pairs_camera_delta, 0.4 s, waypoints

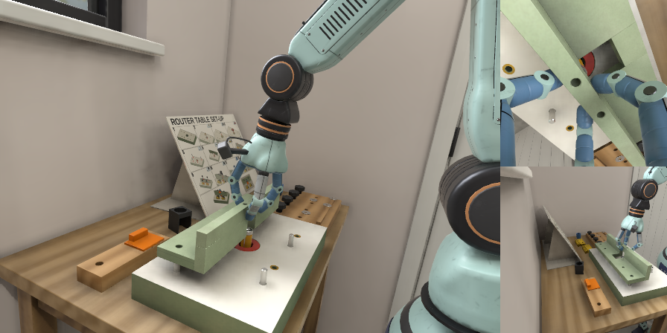R -1 81 586, -26 91 31, -5 -33 94, 32, tips 0 -27 144, 13 9 144, -25 16 145. Base. Camera 312, 10 -97 -23

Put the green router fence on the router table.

position x=+0 y=+1 z=-1 rotation rx=+0.2 ry=-0.1 rz=+0.3 grip=-15 thumb thumb_x=+0 thumb_y=+8 thumb_z=-3 index index_x=-21 index_y=-13 index_z=-16 middle middle_x=+12 middle_y=+4 middle_z=-4
